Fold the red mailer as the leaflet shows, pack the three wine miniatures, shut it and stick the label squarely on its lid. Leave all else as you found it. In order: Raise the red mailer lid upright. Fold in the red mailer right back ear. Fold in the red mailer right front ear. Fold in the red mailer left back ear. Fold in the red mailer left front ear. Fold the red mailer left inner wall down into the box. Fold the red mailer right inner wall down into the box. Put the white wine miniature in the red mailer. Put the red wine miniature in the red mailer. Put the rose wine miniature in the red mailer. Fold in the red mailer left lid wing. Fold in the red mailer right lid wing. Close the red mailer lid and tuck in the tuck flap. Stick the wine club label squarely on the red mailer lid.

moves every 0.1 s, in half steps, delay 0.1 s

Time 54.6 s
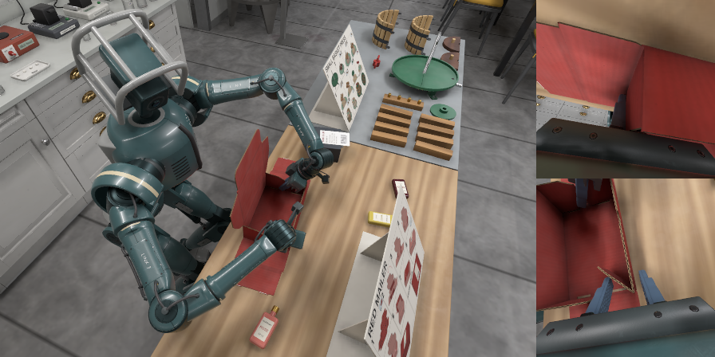C548 R518718383516585550595500470050e448687316 L514727442446583516471500404003e507651490

R485436453501504503500
R498428460501512507492
R512456466507538525500
R520492469514566543491e501486498
R524510469518580549500e499488497 L497506501498502504500
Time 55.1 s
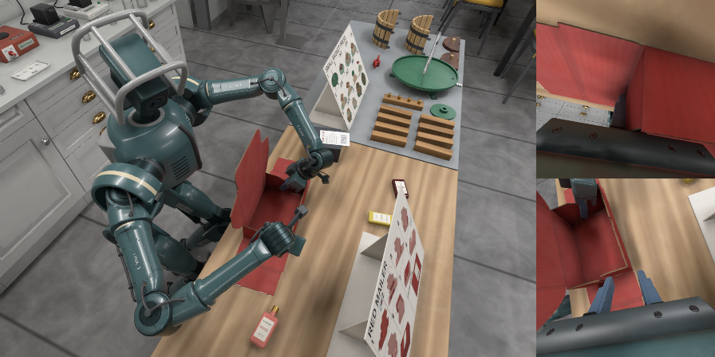C548 R517704372515585551586514451037e444681312 L514727442446583516470500404003e507651490

R526512470517584551491e502498501
R525510472519584552500e504500502 L499506502498500504500
R525510472517582551492
R526510470517584551500 L499506502498500506500
R523514471519578547493 L499506502496500505500
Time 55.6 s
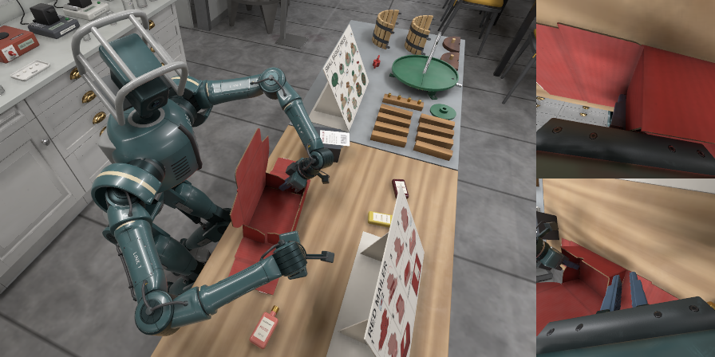C548 R523707363516583554512553416016e445679313 L514727442446583515470498405003e507652490

R505534458525548528500 L499504502488500508500
R483558447530518506492 L499504502480500511500
R473566441533504494500 L500504504476500511500
R474562443530502491500 L500504504476500511500
R484538465518500493500 L499504502485500509500
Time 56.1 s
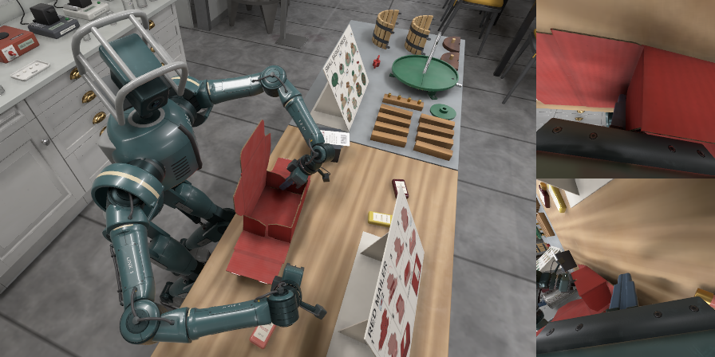C548 R521719350521569569479573435000e436684310 L515727442442581502470481406003e507654497

R494514489
hold
hold
R457508514
R415512527502500501500
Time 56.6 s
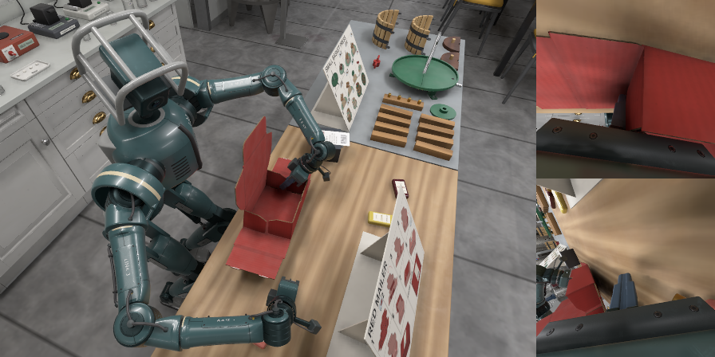C548 R518723348523564573481576438000e432687309 L515727442441581498471477407003e507655500

R400508531
R402502532
R398500530
R405498529502500501510
R439486520506500501507 L498506499511502500500
